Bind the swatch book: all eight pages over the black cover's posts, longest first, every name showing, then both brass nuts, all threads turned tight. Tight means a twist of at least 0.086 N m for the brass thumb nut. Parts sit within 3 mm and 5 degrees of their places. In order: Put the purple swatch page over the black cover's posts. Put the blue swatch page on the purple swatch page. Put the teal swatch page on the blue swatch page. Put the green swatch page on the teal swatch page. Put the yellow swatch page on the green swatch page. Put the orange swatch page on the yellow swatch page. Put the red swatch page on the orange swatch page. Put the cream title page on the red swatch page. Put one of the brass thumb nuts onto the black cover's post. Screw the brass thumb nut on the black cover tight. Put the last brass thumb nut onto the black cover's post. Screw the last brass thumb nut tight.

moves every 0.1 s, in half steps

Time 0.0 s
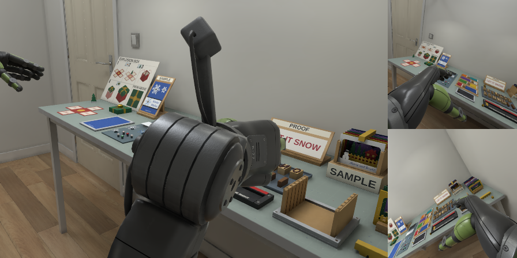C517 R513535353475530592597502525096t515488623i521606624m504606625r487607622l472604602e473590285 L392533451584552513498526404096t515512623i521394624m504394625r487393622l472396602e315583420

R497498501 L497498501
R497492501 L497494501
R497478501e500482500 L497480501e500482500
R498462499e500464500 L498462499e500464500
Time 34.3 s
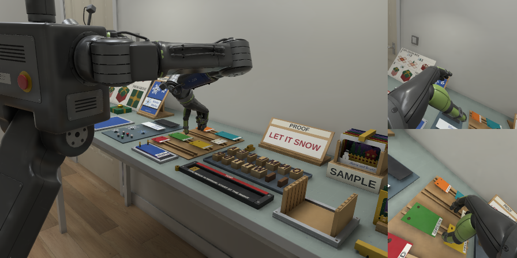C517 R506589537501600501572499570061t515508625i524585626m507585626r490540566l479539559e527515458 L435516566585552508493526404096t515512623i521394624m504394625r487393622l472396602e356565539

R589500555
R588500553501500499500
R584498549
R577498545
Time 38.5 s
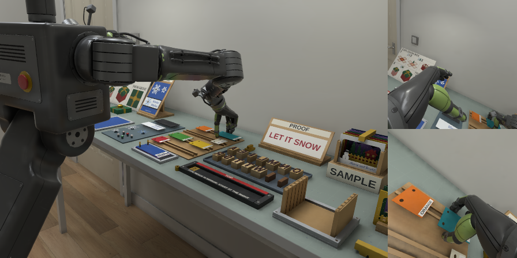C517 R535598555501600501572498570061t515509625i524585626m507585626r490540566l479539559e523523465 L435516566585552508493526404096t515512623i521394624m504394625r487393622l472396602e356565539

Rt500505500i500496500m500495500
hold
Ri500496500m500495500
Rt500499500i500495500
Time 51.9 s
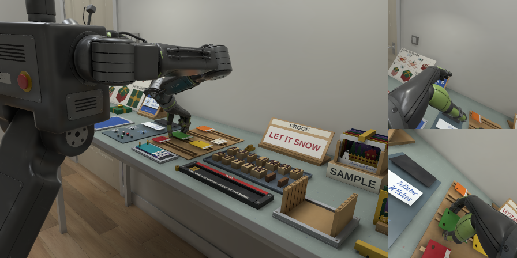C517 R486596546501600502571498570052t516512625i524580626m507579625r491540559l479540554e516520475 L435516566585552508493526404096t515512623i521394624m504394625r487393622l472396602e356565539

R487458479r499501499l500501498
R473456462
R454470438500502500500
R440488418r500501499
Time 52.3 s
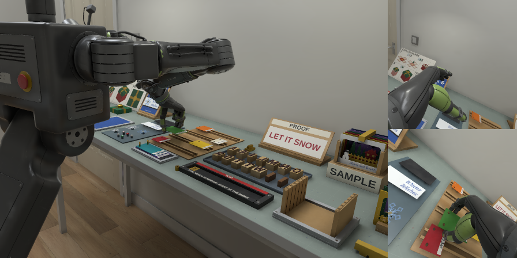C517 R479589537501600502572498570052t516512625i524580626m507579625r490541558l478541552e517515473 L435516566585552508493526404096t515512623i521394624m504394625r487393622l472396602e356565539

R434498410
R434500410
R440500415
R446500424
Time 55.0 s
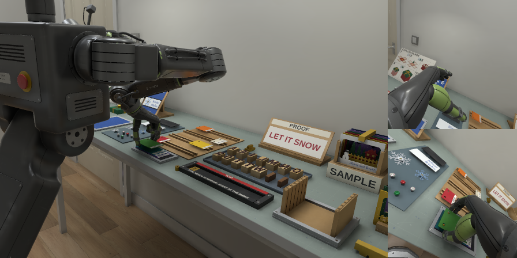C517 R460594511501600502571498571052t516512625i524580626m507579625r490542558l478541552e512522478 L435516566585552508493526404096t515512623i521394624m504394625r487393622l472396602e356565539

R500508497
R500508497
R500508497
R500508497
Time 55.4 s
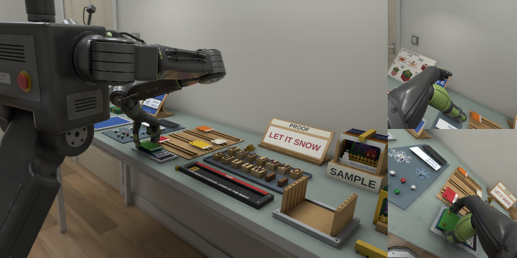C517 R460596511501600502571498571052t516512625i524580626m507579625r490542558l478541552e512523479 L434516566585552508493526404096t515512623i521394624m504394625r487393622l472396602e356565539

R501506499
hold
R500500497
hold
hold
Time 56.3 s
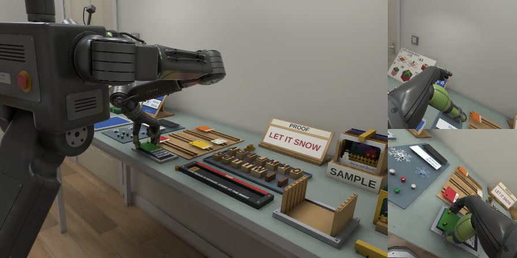C517 R460597511501600502571498571055t515510625i524580626m507580625r490542558l478541552e512524479 L434516566585552508493526404096t515512623i521394624m504394625r487393622l472396602e356565539

Rm500504500
Rt500499500m500504500r500499502l500500501
Rl500499504
Rr500497504l500499503
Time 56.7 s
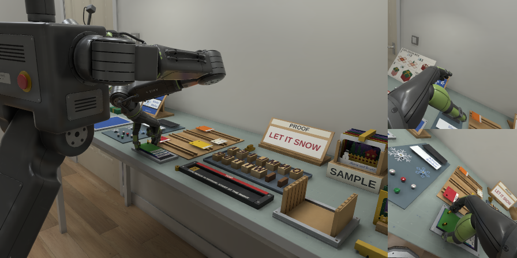C517 R460597511501600502571498571061t515508625i524584626m507585625r490541559l478541553e512524479 L434516566585552508493526404096t515512623i521394624m504394625r487393622l472396602e356565539

R499490499r500499505l501498503
R499478499l501499503
R508466500r500501503l501499503
R523458503
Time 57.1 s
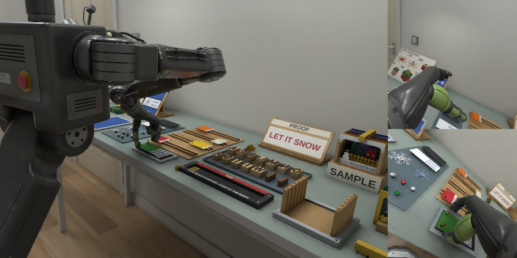C517 R460593511501600502571498571061t515508625i524584626m507585625r490540564l479539558e512521478 L434516566585552508493526404096t515512623i521394624m504394625r487393622l472396602e356565539

R545464511r500500502l500500502
R576482519r500500501
R598498524
R602502525
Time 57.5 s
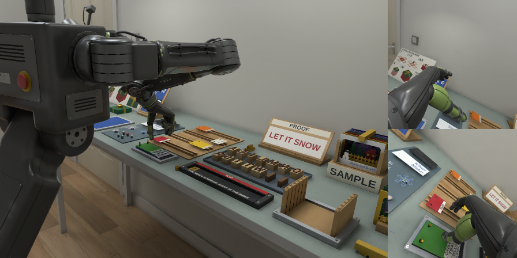C517 R472589514501600502571498571061t515508625i524584626m507585625r490540566l479539559e522515467 L434516566585552508493526404096t515512623i521394624m504394625r487393622l472396602e356565539

R602500528500502500500
R601500526
R596500525
R585502522
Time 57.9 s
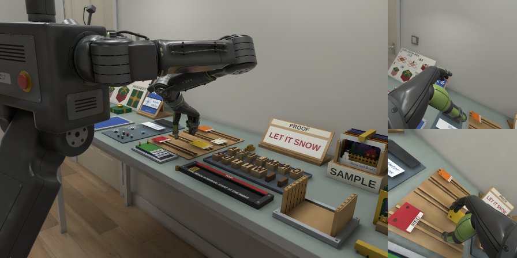C517 R497589521501600501571499570061t515508625i524584626m507585625r490540566l479539559e530512453 L435516566585552508493526404096t515512623i521394624m504394625r487393622l472396602e356565539

R567506515
R544514510
R521518504
R507516501
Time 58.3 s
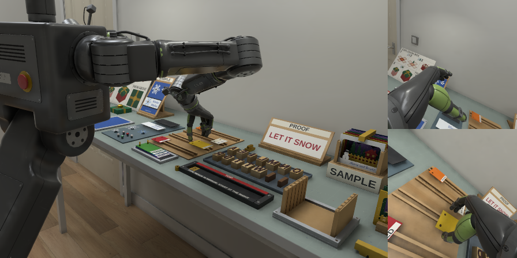C517 R508592524501600501571499570061t515509625i524584626m507585625r490540566l479539560e531514449 L435516566585552508493526404096t515512623i521394624m504394625r487393622l472396602e356565539

R500510500
R499508499
R499506499
hold
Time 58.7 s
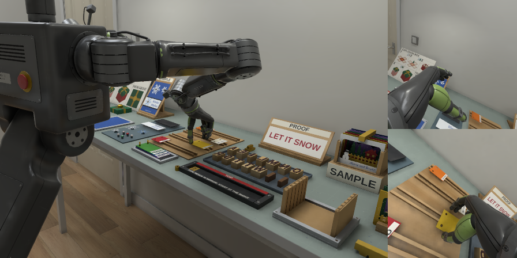C517 R508595524501600501571498570061t515509625i524584626m507585625r490540566l479539560e531515449 L435516566585552508493526404096t515512623i521394624m504394625r487393622l472396602e356565539

hold
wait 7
R499500499
R499504499
R499508499500502500500
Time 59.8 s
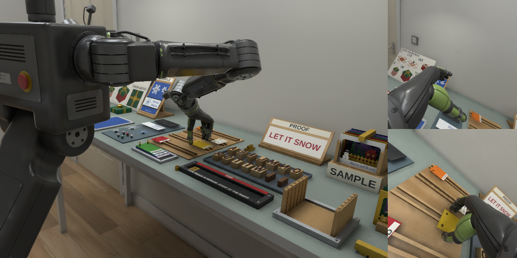C517 R508596524501600501571499570061t515509625i524584626m507585625r490540566l479539560e531515450 L435516566585552508493526404096t515512623i521394624m504394625r487393622l472396602e356565539

R499510499
R499508499
R499506499
R500504497
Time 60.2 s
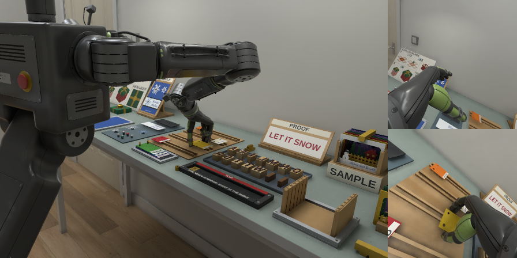C517 R508598524501600501572498570061t515509625i524584626m507585625r490540566l479539560e531517450 L435516566585552508493526404096t515512623i521394624m504394625r487393622l472396602e356565539

R500504497
hold
R499502499
R499502499
R499498499
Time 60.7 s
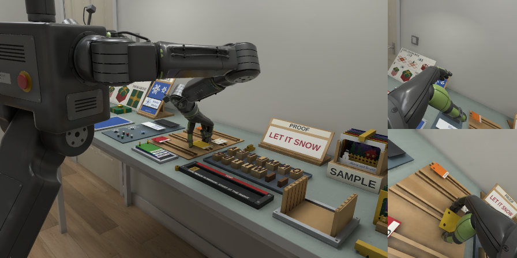C517 R508599524501600501572499570061t515509625i524584626m507585625r490540566l479539560e531517450 L435516566585552508493526404096t515512623i521394624m504394625r487393622l472396602e356565539

hold
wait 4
R497496497t500501500
hold
R499496499
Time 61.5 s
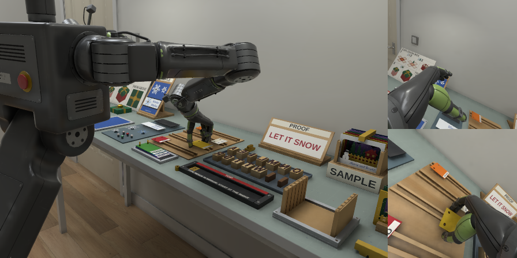C517 R508598524501600501572499570061t515509625i524584626m507585625r490540566l479539560e531517450 L435516566585552508493526404096t515512623i521394624m504394625r487393622l472396602e356565539

R499496499
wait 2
Rt500504500i500496500m499495500
hold
Rt500504500i500496500m500495500
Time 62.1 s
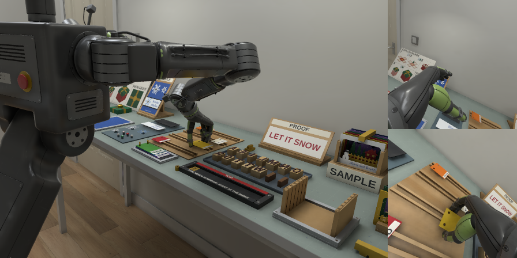C517 R508598524501600501572498570055t515512625i524582626m506582625r490540566l479539560e531517450 L435516566585552508493526404096t515512623i521394624m504394625r487393622l472396602e356565539

Rt500499500i500495500m500495500
Ri500495500m500500499
Rt500502500i500500499m500499500
Rt500509499i500500499m500498499r500501498l500501499
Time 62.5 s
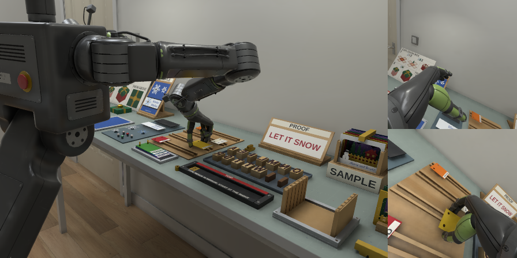C517 R508598524501600501572499570055t515510625i524579626m506580625r490540566l479539560e531517450 L435516566585552508493526404096t515512623i521394624m504394625r487393622l472396602e356565539

Rt500510500m500497500r500500497l501500497
Rt500508499i499497500m500496499r500500497l501500497
Ri499495500m500495499r500500497l501500497
Rr500500497
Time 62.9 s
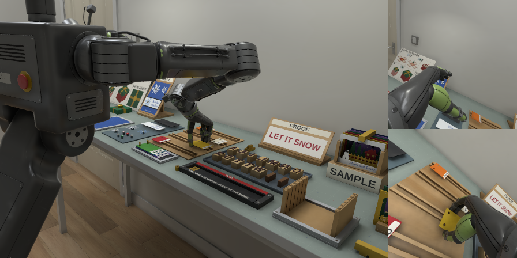C517 R508598524501600501572499570052t515512624i523580625m506580625r490540562l479539556e531517450 L435516566585552508493526404096t515512623i521394624m504394625r487393622l472396602e356565539

Ri500496500r500500497l500500498
Rr500500497l500500498
R499496499
R499486499
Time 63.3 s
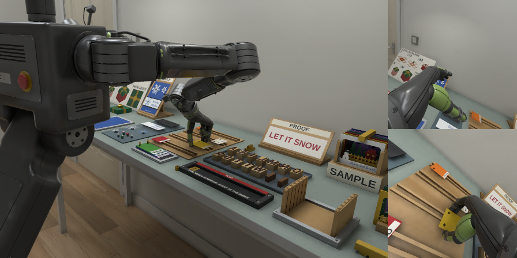C517 R508598524501600501572499570052t515512624i524579625m506579625r490540559l479539554e531517450 L435516566585552508493526404096t515512623i521394624m504394625r487393622l472396602e356565539

R497472497t501508500r500501499l500501499
R484458493
R466452489503498500500
R436468482r499501499l500501499
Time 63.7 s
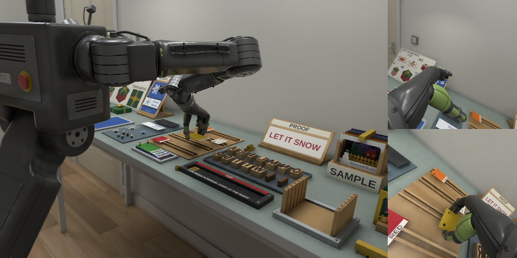C517 R503590522501600502571498570052t516512625i524579625m506579625r490541558l479540553e531513449 L435516566585552508493526404096t515512623i521394624m504394625r487393622l472396602e356565539

R412488475500500500500
R401498472
R398498472
R399500471
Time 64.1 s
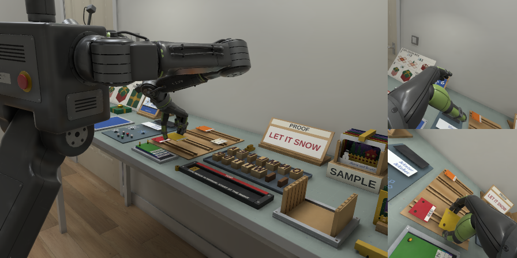C517 R481589517501600502571498570052t516512625i524579625m506579625r490541557l478541552e526515460 L435516566585552508493526404096t515512623i521394624m504394625r487393622l472396602e356565539

R402498471
R412498475
R425500479
R445502482
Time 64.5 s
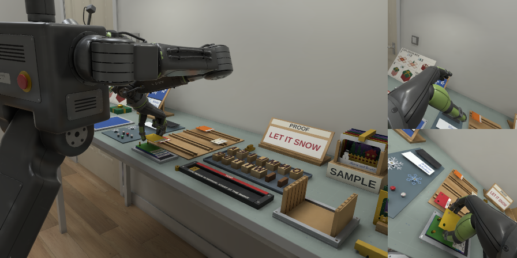C517 R463589512501600502571498570052t516512625i524579625m506579625r490541557l478541552e517519474 L434516566585552508493526404096t515512623i521394624m504394625r487393622l472396602e356565539

R465502487
R482506493
R493510496
R499510496
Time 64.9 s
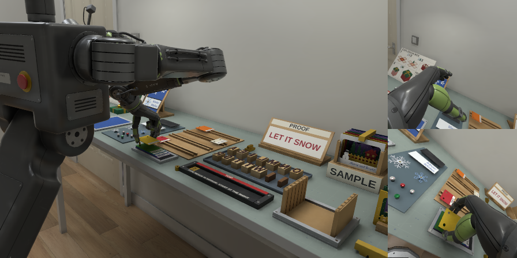C517 R460591511501600502571498570052t516512625i524579625m506579625r490541557l478541552e513522478 L434516566585552508493526404096t515512623i521394624m504394625r487393622l472396602e356565539

R500506497
hold
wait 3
R501500499
hold
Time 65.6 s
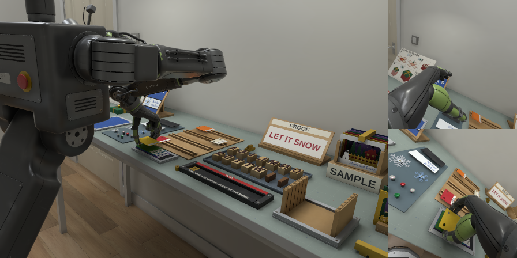C517 R460592511501600502571498570052t516512625i524579625m506579625r490541557l478541552e513523478 L434516566585552508493526404096t515512623i521394624m504394625r487393622l472396602e356565539

hold
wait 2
R500500497
R500504497t499508499i500497500r500501500
R499506499500498500500
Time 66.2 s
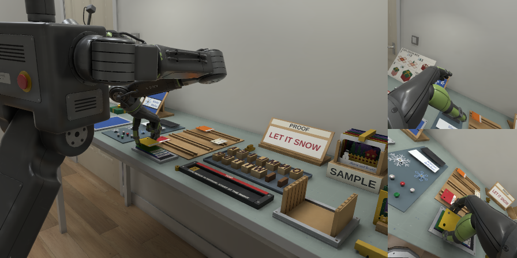C517 R460593511501600502571498570052t515512624i524580625m506579625r490542557l478541552e512523478 L434516566585552508493526404096t515512623i521394624m504394625r487393622l472396602e356565539

R499506499
R500504497
R501504499
R501506499
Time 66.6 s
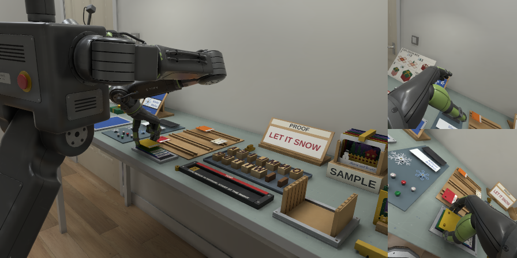C517 R460594511501600502571498571052t515512624i524579625m506579625r490542557l478541552e512524478 L434516566585552508493526404096t515512623i521394624m504394625r487393622l472396602e356565539

R500508497
R500508497
R501508499
R501506499
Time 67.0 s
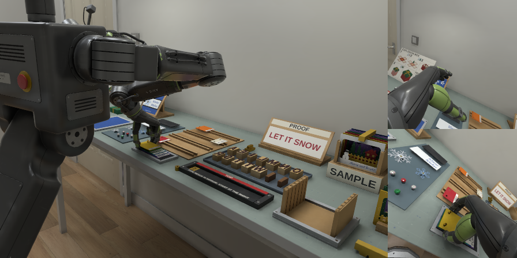C517 R460597511501600502571498571052t515512624i524579625m506579625r490542557l478541552e512525478 L434516566585552508493526404096t515512623i521394624m504394625r487393622l472396602e356565539

Rt501508500
hold
hold
Rt500504500i500498500m500498500
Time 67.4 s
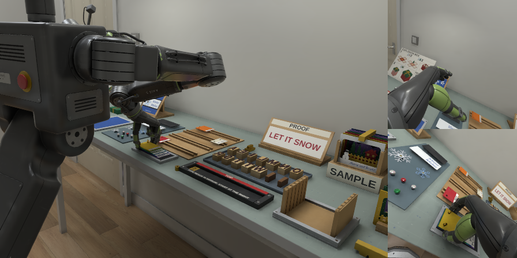C517 R460597511501600502571498571052t515512625i524579625m506579625r490542557l478541552e512525478 L434516566585552508493526404096t515512623i521394624m504394625r487393622l472396602e356565539

Rt499500500i500499500m500499500
Rt500498500i500502500m500502500
Rt500496500i500505500m500504500
Rm500504500
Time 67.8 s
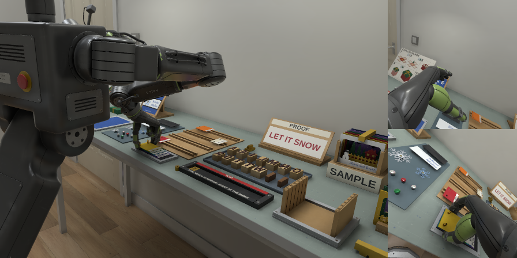C517 R460597511501600502571498571059t515509625i524583626m506582625r490542557l478541552e512525478 L435516566585552508493526404096t515512623i521394624m504394625r487393622l472396602e356565539

Rt500498500m500503500r500499502l500499501
Rr500498503l500499504
Rt500501500m500501500r500497504
R500492497r500498503l500500502
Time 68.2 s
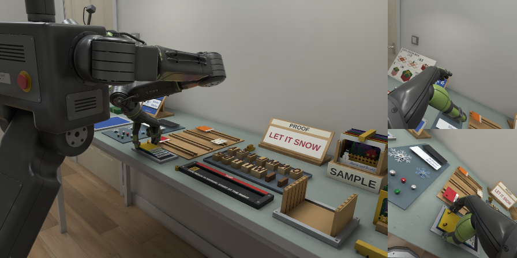C517 R460597511501600502571498571061t515508625i524584626m506584625r490539561l478540556e512525478 L434516566585552508493526404096t515512623i521394624m504394625r487393622l472396602e356565539

R500478497r500500502l500500502
R504464504r500500502
R514456514r500500502
R530464532r500500502l501500502
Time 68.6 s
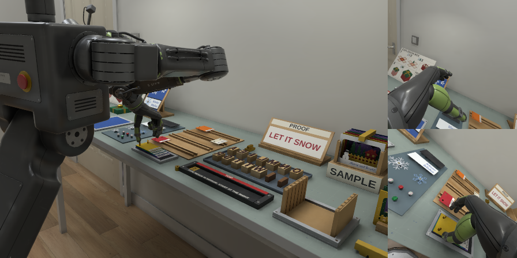C517 R462589513501600502571498571061t515509625i524584626m506585625r490539564l478540557e514521477 L434516566585552508493526404096t515512623i521394624m504394625r487393622l472396602e356565539

R550482558
R563496573500502500500r500501502
R568500579l500499501
R568500579
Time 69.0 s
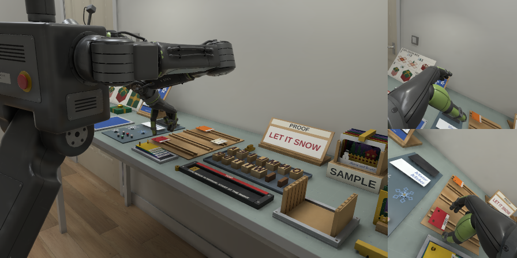C517 R475589529501600501571499570061t515509625i524584626m506585625r490540566l478539559e518517472 L435516566585552508493526404096t515512623i521394624m504394625r487393622l472396602e356565539

R568500579
R568500579
R568500579501502499500l501500500
R568500579
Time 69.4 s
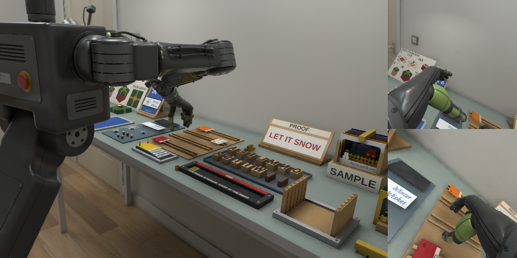C517 R490589547501600501572499569061t515509625i524584626m506585625r490540566l479539559e518516472 L435516566585552508493526404096t515512623i521394624m504394625r487393622l472396602e356565539

R567500577
R565500579
R565500579
R563500576503502500500
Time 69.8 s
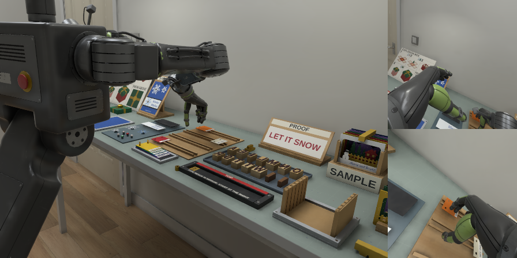C517 R505589565501600501572499569061t515509625i524584626m506585625r490540566l479539559e514518477 L435516566585552508493526404096t515512623i521394624m504394625r487393622l472396602e356565539

R556500566
R543504551
R527514532
R513520515
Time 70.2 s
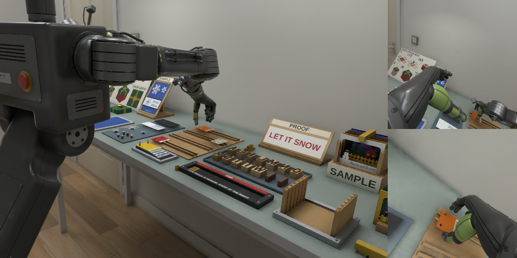C517 R514591575501600501573499569061t515509625i524584626m506585625r490540566l479539559e508522482 L435516566585552508493526404096t515512623i521394624m504394625r487393622l472396602e356565539

R504516504
R500512500
R500508497
R500504497
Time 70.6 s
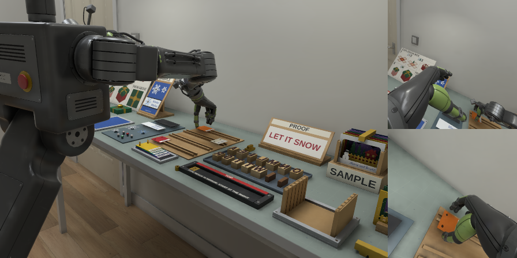C517 R514594575501600502573498569061t515509625i524584626m506585625r490540566l479539559e506524483 L434516566585552508493526404096t515512623i521394624m504394625r487393622l472396602e356565539

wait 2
R497498497
hold
R500498497
hold
R500498497
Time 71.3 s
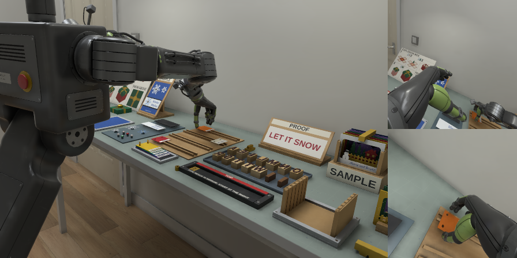C517 R514595575501600502573498569061t515509625i524584626m506585625r490540566l479539559e506525483 L435516566585552508493526404096t515512623i521394624m504394625r487393622l472396602e356565539

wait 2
R500500497
R501504496
R504508496
R504508496
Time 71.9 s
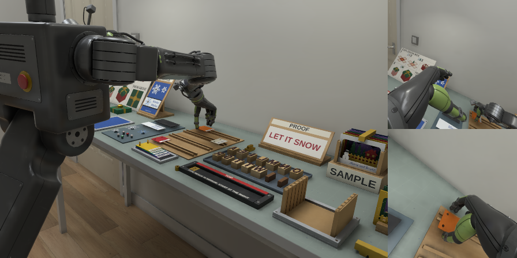C517 R514596575501600502573498569061t515509625i524584626m506585625r490540566l479539559e506525483 L434516566585552508493526404096t515512623i521394624m504394625r487393622l472396602e356565539

R501508496
R500508497
R500506497
R499504499
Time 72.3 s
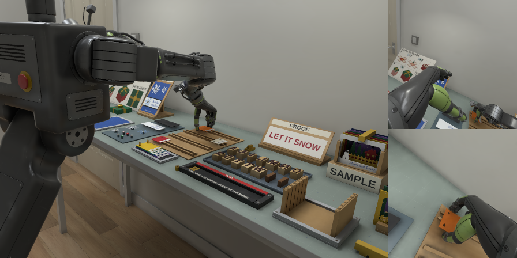C517 R515598575501600502573498569061t515509625i524584626m506585625r490540566l479539559e506527484 L435516566585552508493526404096t515512623i521394624m504394625r487393622l472396602e356565539

R499504499
hold
R500502497
R500498497
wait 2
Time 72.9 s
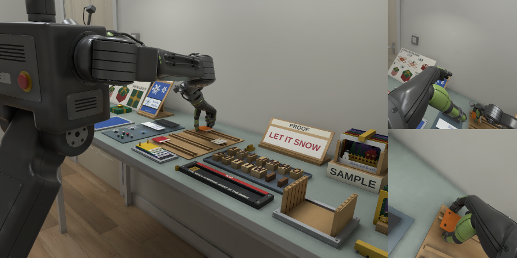C517 R514599575501600502573498569061t515509625i524584626m506585625r490540566l479539559e505527484 L434516566585552508493526404096t515512623i521394624m504394625r487393622l472396602e356565539

hold
hold
hold
R500496497
hold
R500496497
hold
hold
R500496497
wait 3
Rt500504500i500495500m500495500
hold
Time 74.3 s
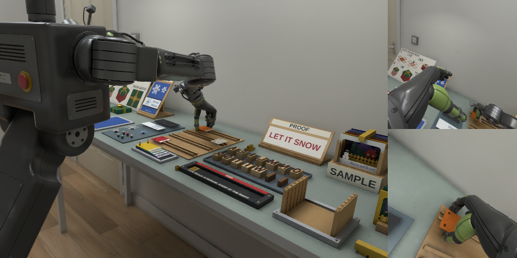C517 R514598575501600502573498569059t515510625i524584626m506584625r490540566l479539559e505527484 L435516566585552508493526404096t515512623i521394624m504394625r487393622l472396602e356565539

Rt500504500i500495500m500495500
Rt500499500i500495500m500495500
Rt500502500i499499500m500499500
Rt500507499i499498499m500498499r500500498l500500498
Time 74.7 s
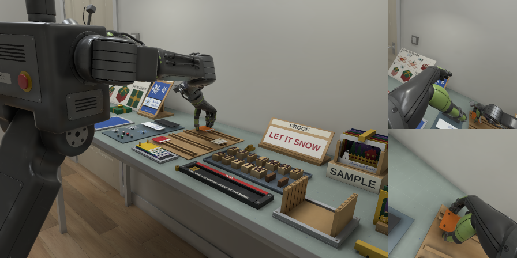C517 R514598575501600502573498569054t515510625i524579626m506579625r490540566l479539559e505527484 L435516566585552508493526404096t515512623i521394624m504394625r487393622l472396602e356565539

Rt501510499r500500497
Ri500497500m500497500l501500497
Ri500495500m500496500r500500497
Rr500500497l501501498
